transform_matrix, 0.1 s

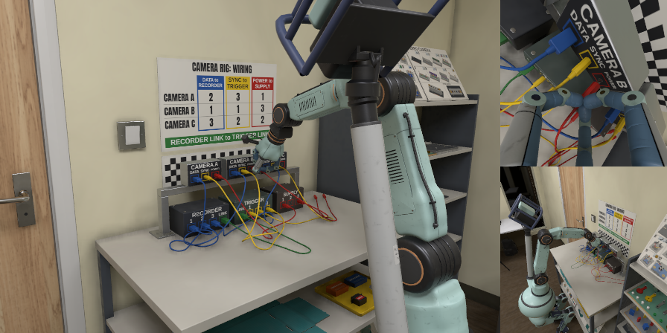R 585 -39 1026, 61 -4 -79, 34 -89 30, 2, tips 0 -9 133, 7 4 130, -7 6 134. Base. Camera -403 773 1296, 77 -61 -20, -62 -79 0
matrix: 0.719 0.338 0.608 0.585 0.452 -0.891 -0.039 -0.039 0.529 0.303 -0.793 1.026; gripper: 0.002; thumb: 0.000 -0.009 0.133; index: 0.007 0.004 0.130; middle: -0.007 0.006 0.134
base: 0.000 0.000 0.000

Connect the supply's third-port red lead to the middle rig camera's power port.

matrix: 0.729 0.336 0.597 0.587 0.446 -0.894 -0.042 -0.040 0.519 0.297 -0.801 1.025; gripper: 0.000; thumb: 0.000 -0.005 0.130; middle: -0.002 0.001 0.129
